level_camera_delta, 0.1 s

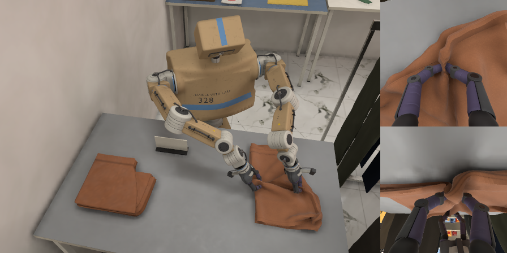R 257 1156 672, 53 84 -14, 26 0 97, 4, tips 0 6 142, 0 28 145. L 430 1154 663, 37 91 -15, -36 0 -93, 0, tips 0 9 144, 0 -8 142. Base. Camera 1177, -3 74 67, 100 4 0

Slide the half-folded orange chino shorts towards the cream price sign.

R482500510502502505496t500518487i500466485 L482501506503501505499t500478488i500528484 B500500500
